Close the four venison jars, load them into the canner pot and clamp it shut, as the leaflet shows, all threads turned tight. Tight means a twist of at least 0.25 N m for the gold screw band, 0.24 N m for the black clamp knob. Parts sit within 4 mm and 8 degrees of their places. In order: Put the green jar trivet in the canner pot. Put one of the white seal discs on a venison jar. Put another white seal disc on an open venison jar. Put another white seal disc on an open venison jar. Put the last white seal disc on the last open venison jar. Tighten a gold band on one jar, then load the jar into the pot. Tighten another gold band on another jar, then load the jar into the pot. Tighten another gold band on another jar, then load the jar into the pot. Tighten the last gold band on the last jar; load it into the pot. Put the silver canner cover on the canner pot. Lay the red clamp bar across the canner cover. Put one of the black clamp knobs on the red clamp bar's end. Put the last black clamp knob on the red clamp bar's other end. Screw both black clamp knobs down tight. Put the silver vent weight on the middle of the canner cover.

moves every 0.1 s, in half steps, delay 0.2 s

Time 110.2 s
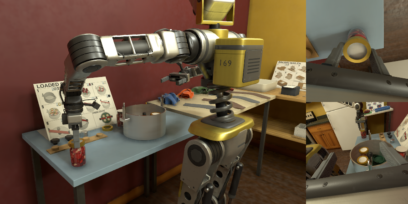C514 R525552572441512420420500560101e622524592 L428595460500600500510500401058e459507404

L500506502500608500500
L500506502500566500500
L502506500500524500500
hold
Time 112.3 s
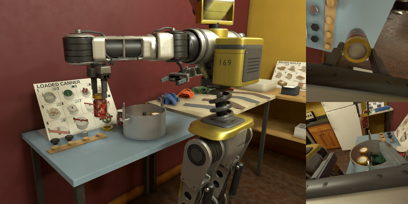C514 R524552572441512420420500560101e622524592 L448552496500600500584500446058e447503426

R449502481 L549472590502396500500e485484595
R422504472 L550484594502396500500e492484600
R405506465 L550492594500394498500e500492604
R399506464 L552494595502394498500e508490601
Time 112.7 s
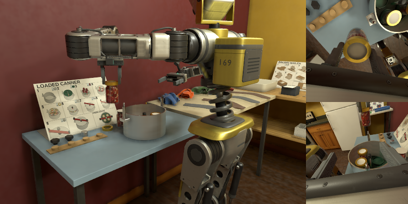C514 R516553569441512420420500559101e613527594 L458544515499600500597501523058e444500448

R397504463 L553494593502398500500
R399506460 L549494588500402500500
R407506451 L540494574502418500500
R415508442 L529496556502438500500
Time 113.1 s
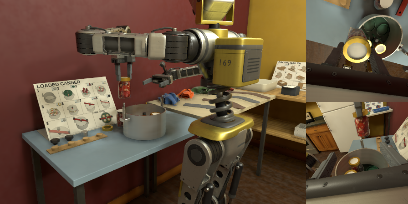C514 R494554561441512420419500559101e593532593 L470543535500600500553500585058e447498471

R427510432e431508480 L518496534502460500500
R442510429 L509498516500480500500
R462506449
R481506472 L500498500
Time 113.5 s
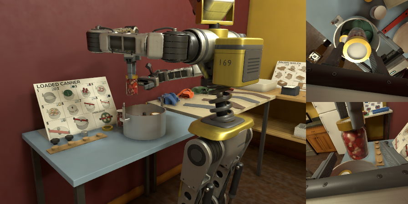C514 R476556547441512420419500559101e577534589 L475542546500600500514500599058e450497479

R492502488
hold
hold
hold
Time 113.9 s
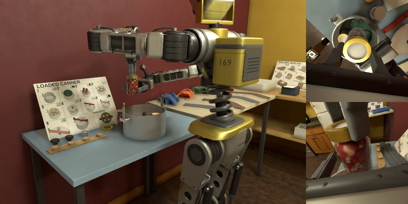C514 R472557541441512420420500560101e575535587 L476543547500600500513500599058e450498480

R502500500
R502500500500500500460
R502500500500500500460
R500500500500500500460
R500500500500500500460
R500500498500500500460
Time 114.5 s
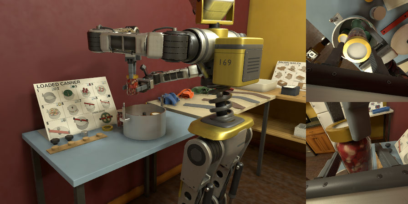C514 R472557541441512420420500560060e575535587 L476543546500600500513500599058e450497479

R500500498500500500490
R500500498500500500490
R500500500500500500490
L500498500502506500500
L500498500502544500500
L500498500500584500500
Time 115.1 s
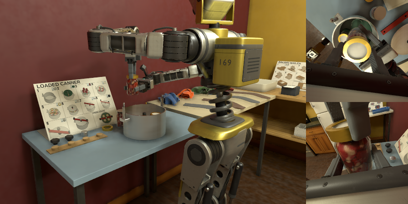C514 R472557541441512420420500560059e575535587 L475543546500600500513500599058e450498479

L500498500500602500500e500500500
L500498500502606500500
L500498498502604500500
L500498498500604500500e500500500
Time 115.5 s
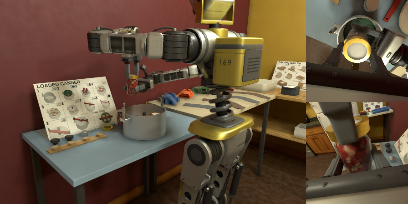C514 R472557542441512420420500560059e575535587 L475543546500600500569500572058e450498479

L500498500500606500500
L500498500500606500500
L498498500502604500500
L498498500502604500500e500498500
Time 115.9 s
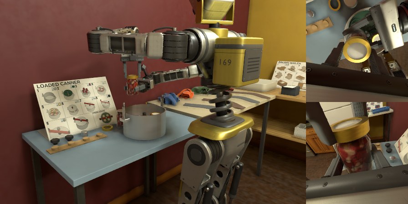C514 R472557541441512420420500560059e575535587 L475543546500600500600500501058e450499479

L498498500500604500500
L500498500500606502500
L500498500502606502500
L500500500502604500500e500498500
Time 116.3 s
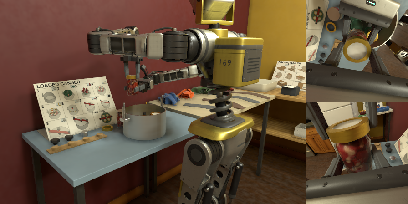C514 R472557541441512420420500560059e575535587 L475543546501600500570499429058e450500480

L498500502500604500500
L498498502500606502500
L500498502502606502500
R502500498500498500500 L500498500502598500500e500496500
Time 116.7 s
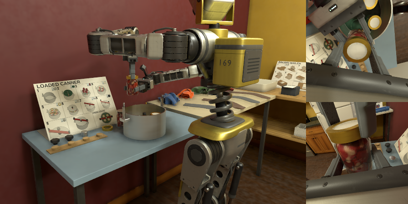C514 R472557542440512421420500560059e575535587 L475543546500600500498500400058e451500480

L500498500502560500500
hold
L502498500500508500500
L500498500
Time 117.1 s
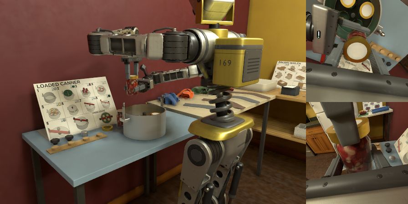C514 R471557542439513421421500561059e576535588 L475543547500600500446500416058e450500480

hold
hold
hold
R502498498500496502540
R502498498500496502540
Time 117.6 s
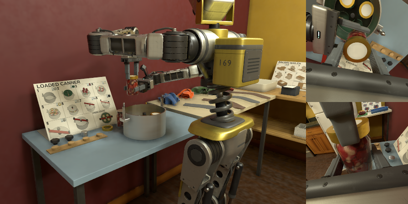C514 R472557542439512421421500561059e576535588 L475543547500600500445500416058e450500480

R502498500500496500530
R500500500
R504500503
R510498512
